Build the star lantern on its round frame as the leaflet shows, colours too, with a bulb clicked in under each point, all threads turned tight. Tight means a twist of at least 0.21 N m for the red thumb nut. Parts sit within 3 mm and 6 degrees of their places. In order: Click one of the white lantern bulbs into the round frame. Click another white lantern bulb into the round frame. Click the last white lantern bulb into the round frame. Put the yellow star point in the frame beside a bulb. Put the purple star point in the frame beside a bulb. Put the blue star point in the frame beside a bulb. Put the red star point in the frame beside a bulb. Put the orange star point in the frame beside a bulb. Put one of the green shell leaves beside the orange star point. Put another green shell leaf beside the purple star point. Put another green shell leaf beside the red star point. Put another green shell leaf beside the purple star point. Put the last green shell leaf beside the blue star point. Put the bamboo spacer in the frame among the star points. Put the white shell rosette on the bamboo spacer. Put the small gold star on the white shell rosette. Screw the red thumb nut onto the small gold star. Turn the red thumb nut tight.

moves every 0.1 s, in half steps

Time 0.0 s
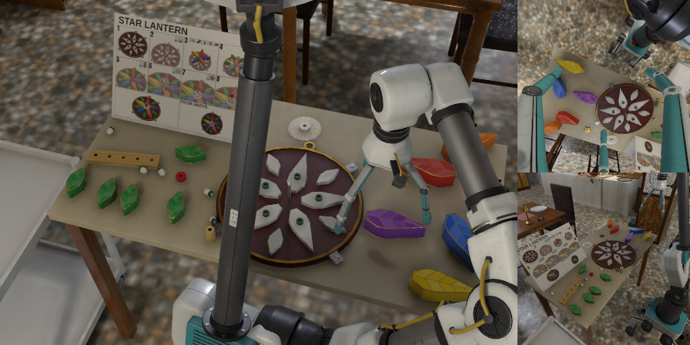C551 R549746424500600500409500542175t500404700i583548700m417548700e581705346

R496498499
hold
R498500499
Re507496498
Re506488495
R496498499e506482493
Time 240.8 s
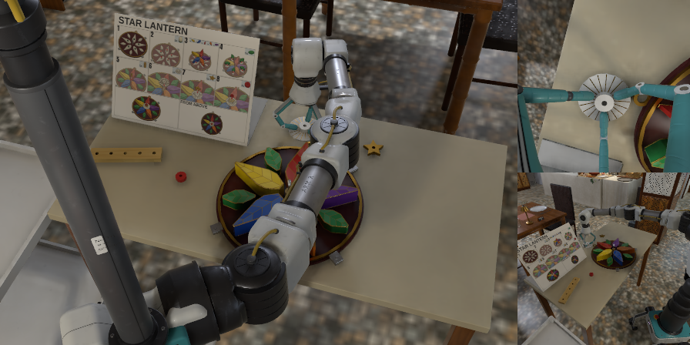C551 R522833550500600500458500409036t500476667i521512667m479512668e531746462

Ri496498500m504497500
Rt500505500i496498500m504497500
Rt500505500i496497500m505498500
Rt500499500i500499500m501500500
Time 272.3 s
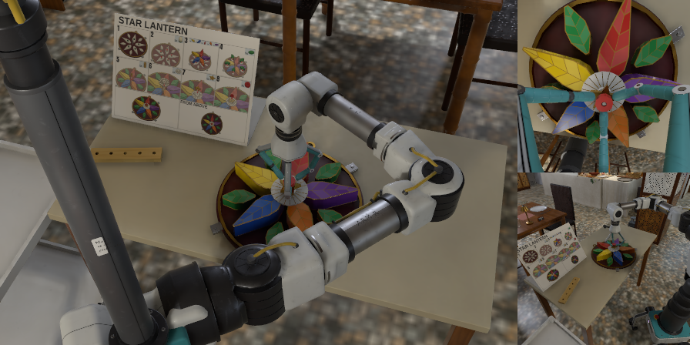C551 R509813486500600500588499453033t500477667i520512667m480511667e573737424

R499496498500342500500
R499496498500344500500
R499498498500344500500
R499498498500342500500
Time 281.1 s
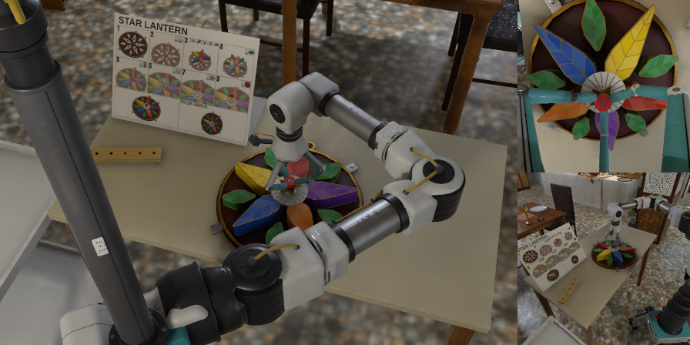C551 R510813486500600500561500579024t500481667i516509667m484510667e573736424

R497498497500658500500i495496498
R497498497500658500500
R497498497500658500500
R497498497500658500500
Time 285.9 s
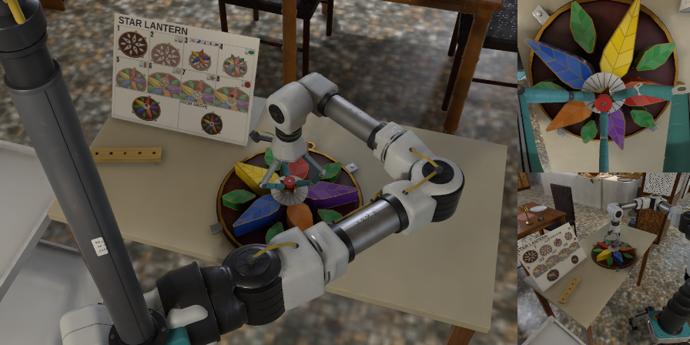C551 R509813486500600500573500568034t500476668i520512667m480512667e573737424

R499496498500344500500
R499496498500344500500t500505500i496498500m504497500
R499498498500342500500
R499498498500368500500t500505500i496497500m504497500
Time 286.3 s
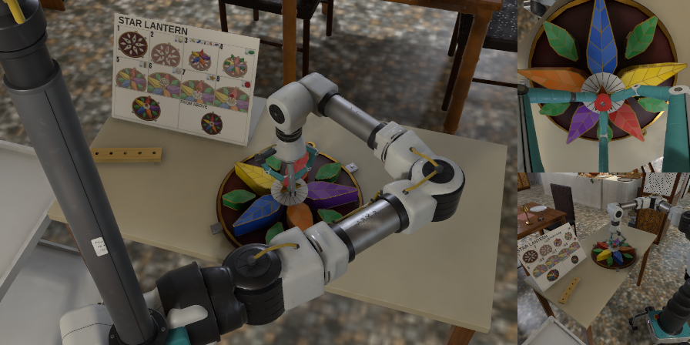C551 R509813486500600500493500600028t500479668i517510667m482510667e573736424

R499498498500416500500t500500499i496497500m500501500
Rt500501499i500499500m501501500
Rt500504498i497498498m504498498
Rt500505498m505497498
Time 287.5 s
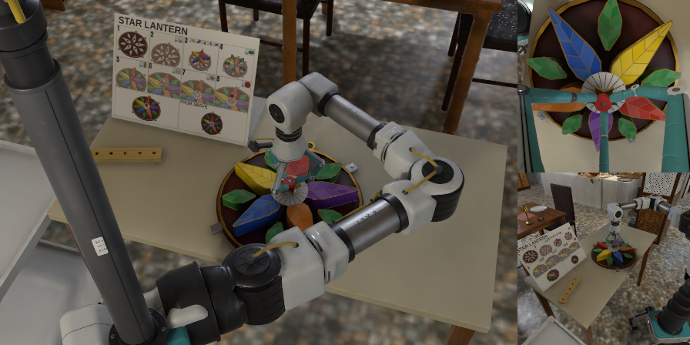C551 R509813486500600499552500586025t500481667i515509667m484510667e573737424

R499496498502658501500t500505498m504495498e502494499
R497496497502658501500
R497496497500658500500
R497498497500658500500i495497497
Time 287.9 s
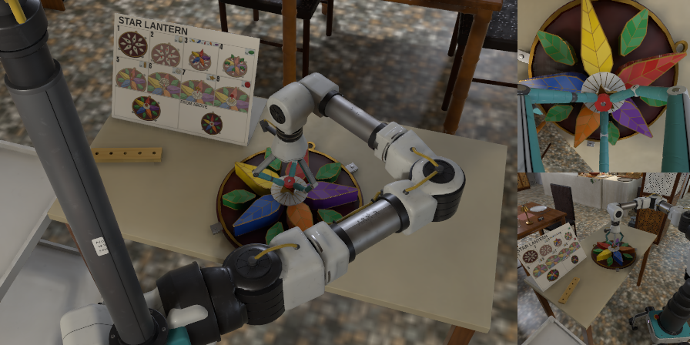C551 R510813486500600500597500524024t500481667i515509667m484510667e573736424

R497498497500658500500
R497498497501658498500
R497496497501658498500
R496496499500658500500
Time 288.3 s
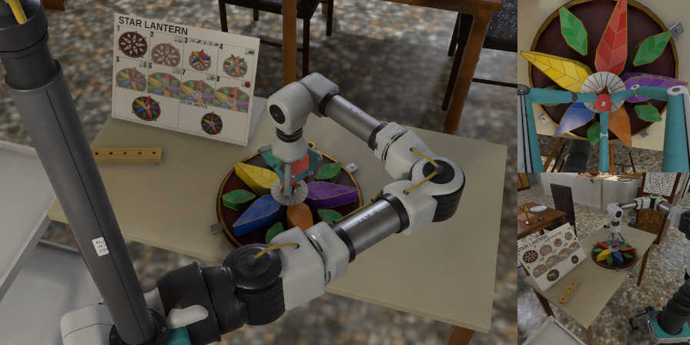C551 R510813486500600500572500431024t500482667i515510667m484510667e573737424

R496496499500658500500
R496496499500658500500
R496496499501656498500
R496498499501656498500e501494502
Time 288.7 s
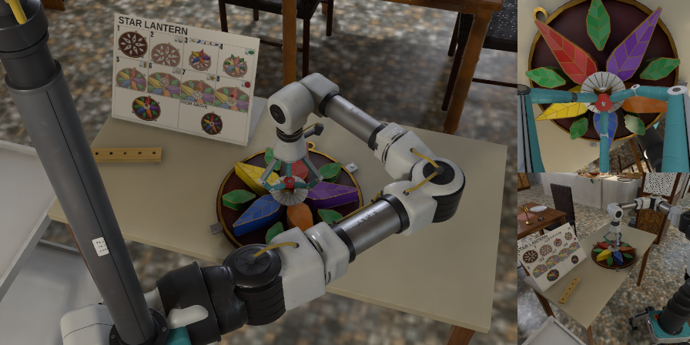C551 R510813485500600500503500400024t500482667i515510667m484510667e573737424

R496496499501658498500
R496496499502658501500
R498496499500658500500
R498496499500658500500
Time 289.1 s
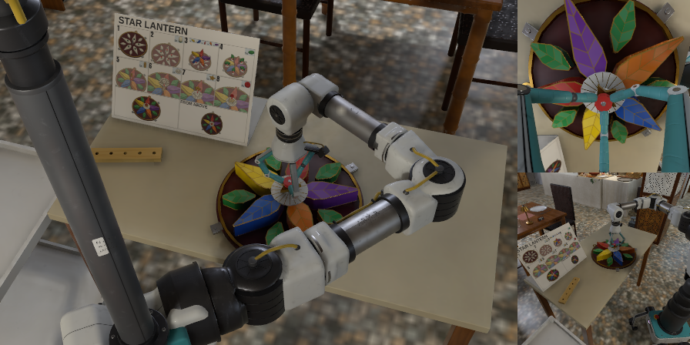C551 R509813485500600500424500435024t500482667i516509667m484510667e574736424

R498498499500658500500
R498498499500658500500t500503499i496497498m503496498
R498498499500658500500t500501499i498499499m501499499
R498496499500650500500t500500499i500501500m499500500
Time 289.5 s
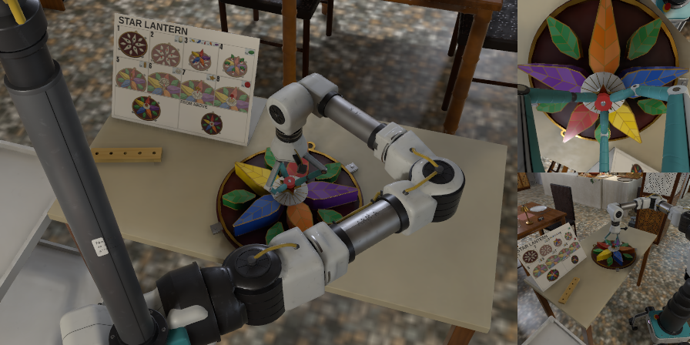C551 R509814486500600500404500530025t500480668i516509667m484510667e573737424

R498496499500608500500t500499500i501501500m498501500
R499498498500560500500t500499500i502502500m498501500
Rt500498500i502501500m498501500
Rt500498500i502501500m498501500
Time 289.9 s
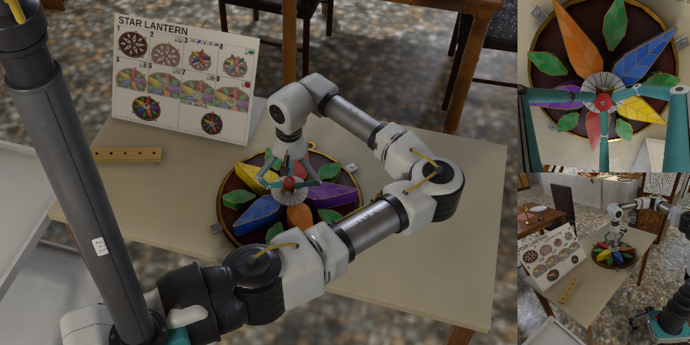C551 R509814486500600500422500562030t500478668i518511667m482512667e573737424

Rt500498500m498501500
Ri501501500
R499496498500474500500m499500500
R499496498500426500500
R499496498500380500500i501500500
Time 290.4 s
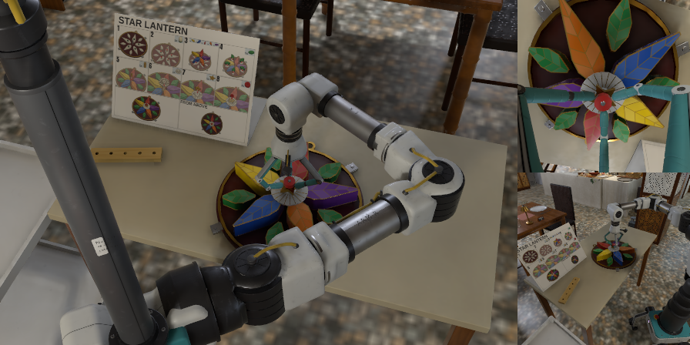C551 R509813486500600500414500551034t500476668i520512667m480512667e573737424

R499496498500354500500
R499498498501346498500e502494501
R499498498501344498500
R499496498500342500500
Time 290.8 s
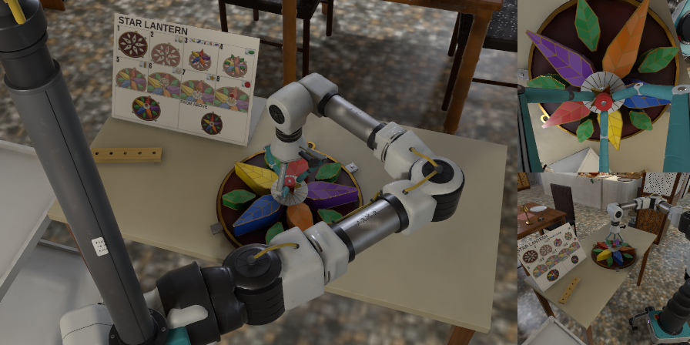C551 R509814486500600500405500470034t500476668i520512667m480512667e573736424

R499496498500342500500
R501498498500342500500
R499498498500342500500
R499498498500342500500
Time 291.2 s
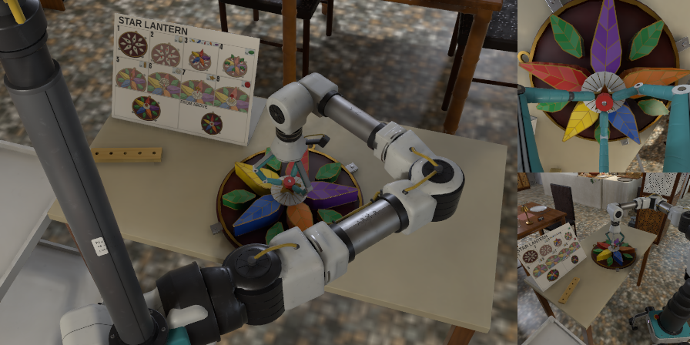C551 R509814486500600500454500411034t500476668i520512667m480512667e573737424

R499496498500342500500
R499496498500342500500
R499496498500342500500
R499498498500342500500
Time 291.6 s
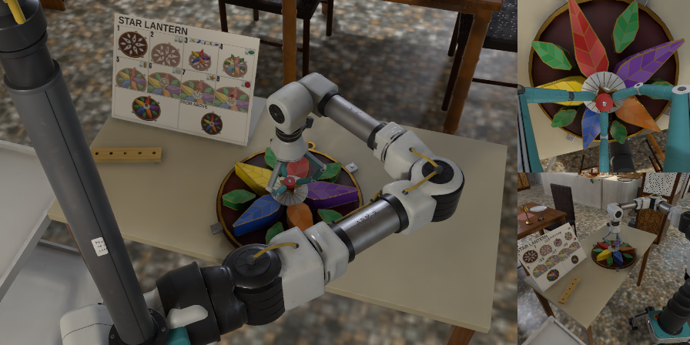C551 R509813486500600500551500414034t500476668i520512667m480512667e573737424

R499498498500344500500
R499498498500344500500e502494499
R499496498500342500500
R499496498500342500500
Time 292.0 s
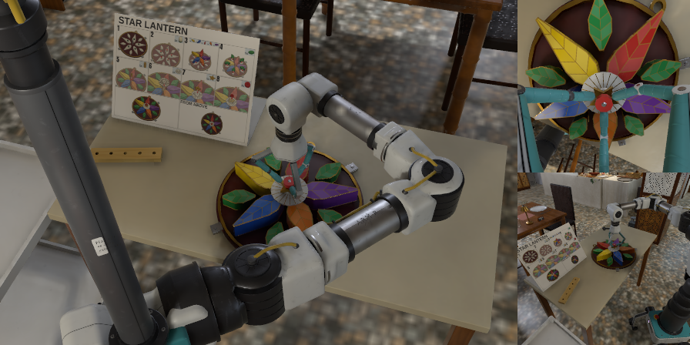C551 R509813486500600500599500485034t500476668i520512667m480512667e573736424

R499498498500342500500
R499498498500342500500
R499498498500342500500
R499496498500342500500
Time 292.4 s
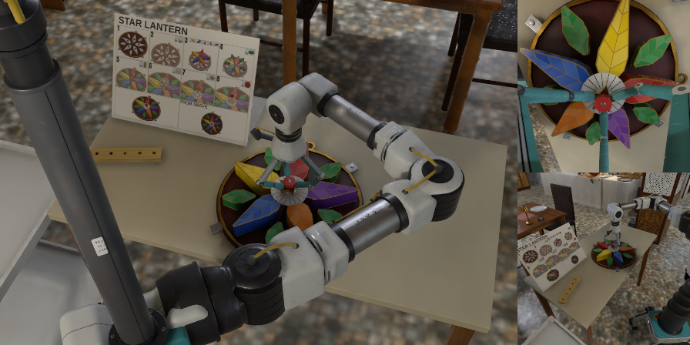C551 R509813486500600500573500568034t500476668i520512667m480512667e573737424

R499498498500342500500
R499496498500342500500t500505500i496498500m504497500
R499496498500342500500
R499496498500370500500t500505500i496498500m504497500
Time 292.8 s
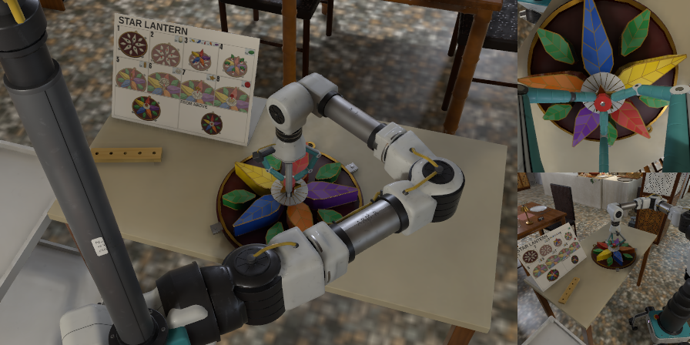C551 R509813486500600500493500600028t500479668i517510667m483510668e573737424

R499498498500418500500t500500499i496498500m500500499
R498498499500462500500i500499500m500501499
Rt500506497i495497497m507497497
Rt500511495i491495495m511494495
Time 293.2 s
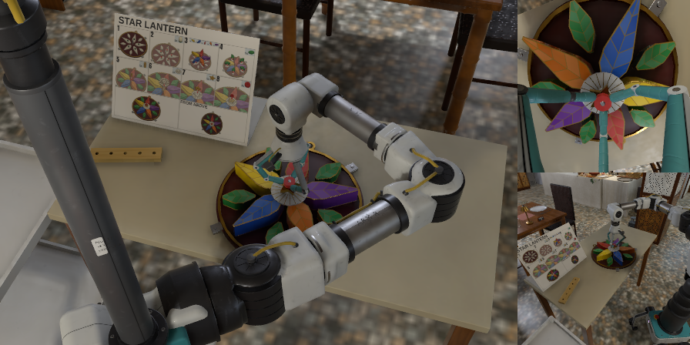C551 R509814486500600500458500591026t500480667i515509667m483509667e573737424

Ri492495496
R499496498500508500500t500510495i491494495m510493495
R499496498500546500500
R499496498500592500500e502494501
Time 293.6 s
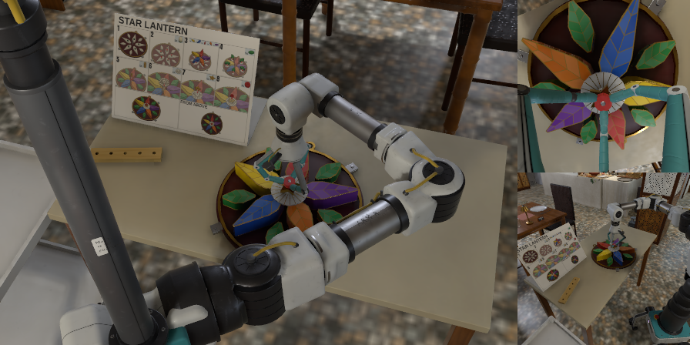C551 R509814486500600500459500591024t500481667i515509667m484510667e573737424

R499496498500626500500m509493495
R497496497500642500500
R497496497500646500500
R497496497500646500500t500510495i490494494m510492495
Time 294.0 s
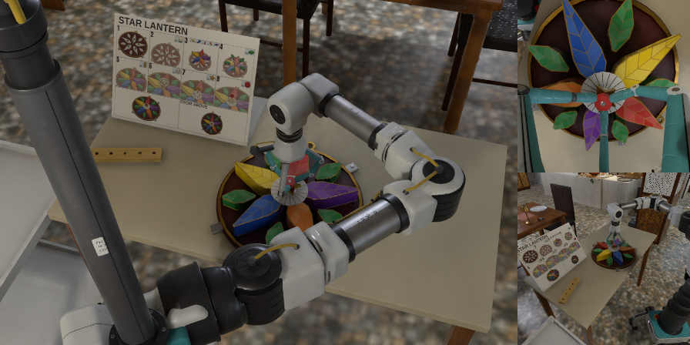C551 R510814486500600500536500593024t500481667i515509667m484510667e573736424

R497496497500646500500t500512494i488493493m511490494
R497496497500646500500t500513493i487492492m513489493
R497496497500646500500i486491492m514489492
R497498497500646500500i486491491
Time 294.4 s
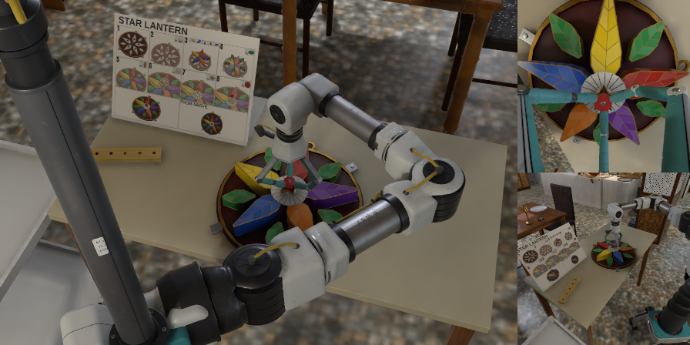C551 R510814486500600500589500546023t500482667i515509667m484510667e573737424

R496496499500648500500
R496496499500648500500
R496496499500648500500e502494501
R496496499502646499500
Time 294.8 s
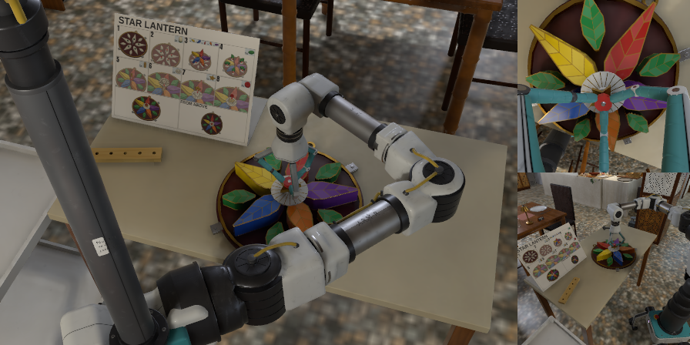C551 R510814485500600499589500455023t500482667i515510667m484510667e573737424

R496496499502646499500
R496496499502646499500
R496496501500648500500m513488492
R496496501500648500500
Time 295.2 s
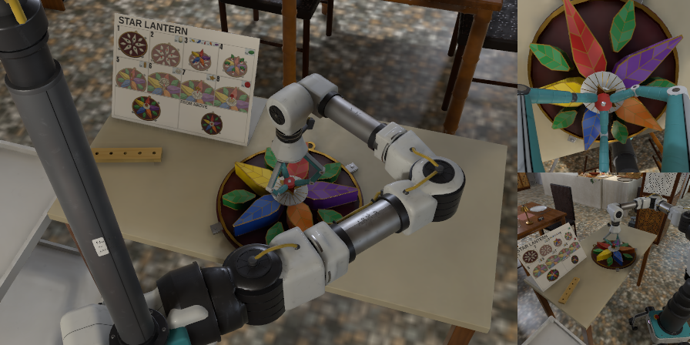C551 R510814485500600500527500404023t500482667i515510667m484510667e573736424

R498496501500648500500
R498496501502646501500
R498496501502646501500
R498496499501646498500
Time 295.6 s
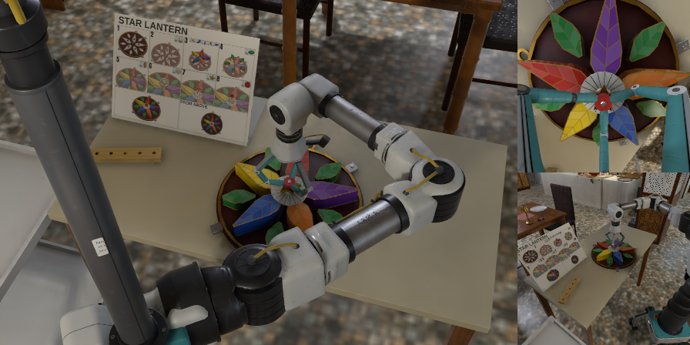C551 R509814485500600500447500415023t500482667i515510667m484510667e573737424

R498496499500648500500
R498496499500648500500
R498496499500648500500
R500496500501640498500m512487492e501494502
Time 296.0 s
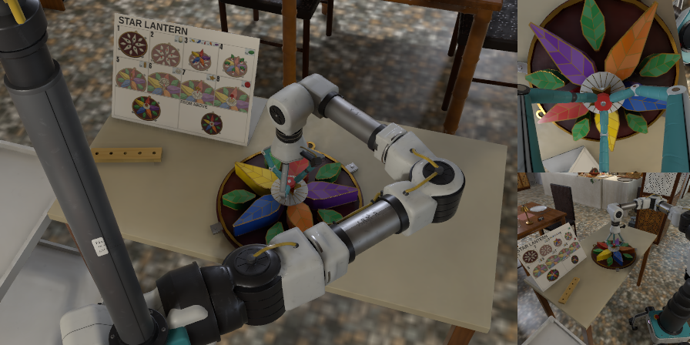C551 R509814485500600500402500482023t500482667i515509667m485510667e573737424

R498496499501600498500t500509496i490495494m507489495
R499496498501556498500t500510495i487494493m508489494
Rt500511494i484494491m510490493
R497496497500506500500t500513493i482494490m512491493
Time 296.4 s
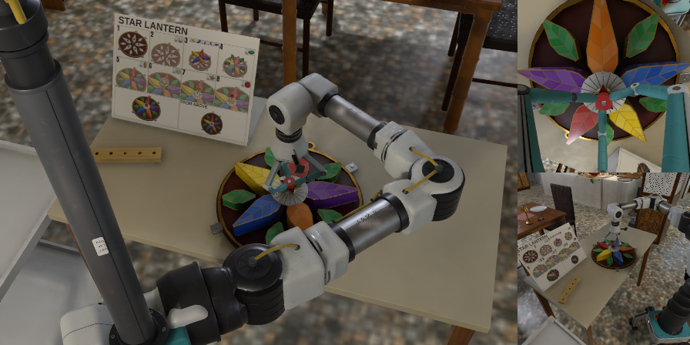C551 R509814486500600500403500526023t500482667i517507667m484506666e573736424

hold
Rm512492493
R497496497500524500500
R497496497500568500500
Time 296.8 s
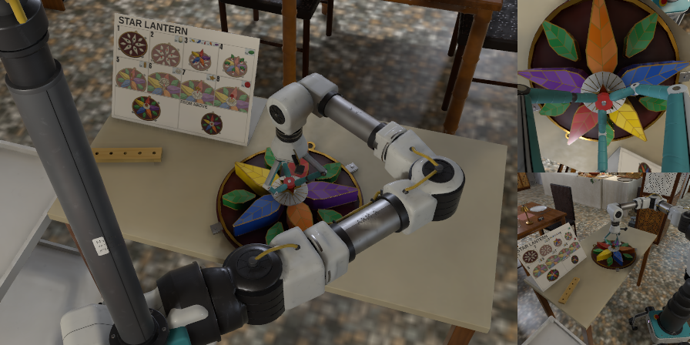C551 R509814486500600500404500528023t500482667i517507667m484506666e573736424

R497496497500584500500
R497496497500566500500
hold
hold
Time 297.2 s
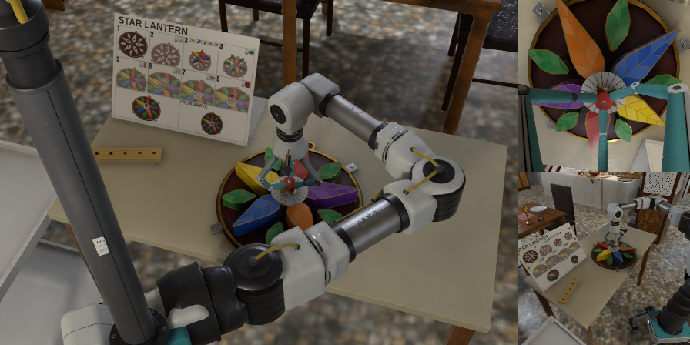C551 R510814486500600500420500560023t500482667i518507667m485507666e573736424

Rt500512494i480496490
R495496496501502498500
hold
hold
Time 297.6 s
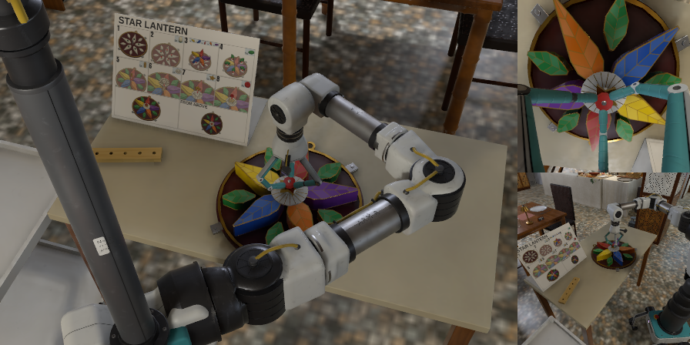C551 R510814486500600500421500562023t500482667i518507667m485507666e573736424

Rt500509496i485496493m508493496
Rt500503499i494499498m503497499
Rt500499500i500500501m499500500
Rt500499500i501501500m499501500
Rt500499499i502501500m498501500
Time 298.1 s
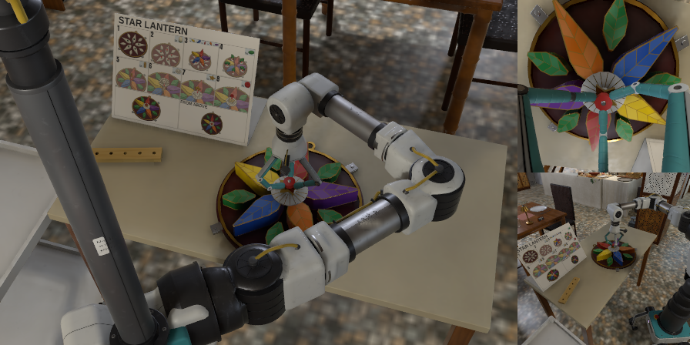C551 R509814486500600500421500562026t500479668i519507667m484508667e573736424

Rt500499499i502502499m498501499
Rt500498499i502501500m498501500
hold
R501494498t500499500
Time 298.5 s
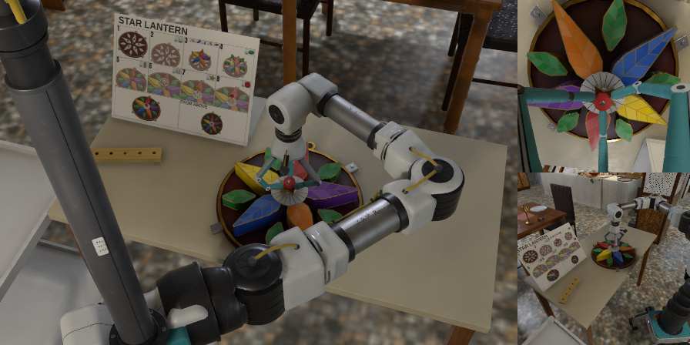C551 R509814486500600500422500562031t500477667i521508667m482509667e573736424

R503474497
R506452495t500498500i502502500m496503500
R515426486t500492504i507506503m491506503
R528414471t500487519i511509518m487508518
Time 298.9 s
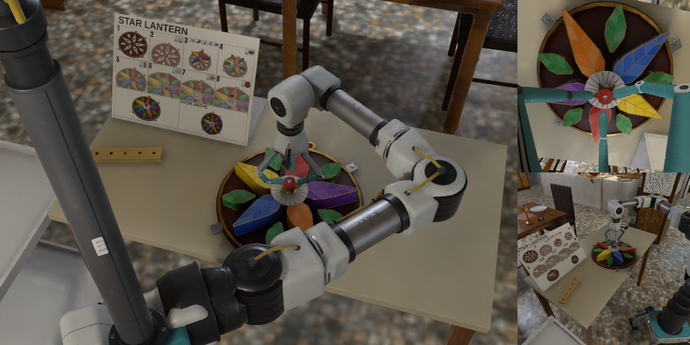C551 R510808485500600500422500562040t500473668i524511668m477512668e574736423

R550410446t500488530i508507529m491506529
R568414426t500489522i513509525m487508525
R580422415t500486511i511508513m488507513
R577430419
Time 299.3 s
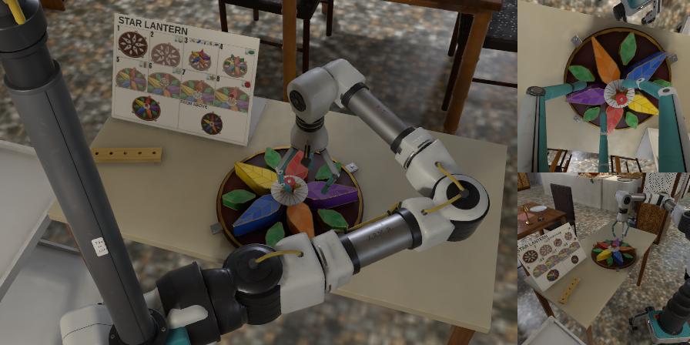C551 R520794475500600500422500562080t500455698i541523699m459523699e580733410

R561446435
R541462454m499501500
R522478475
R508488488
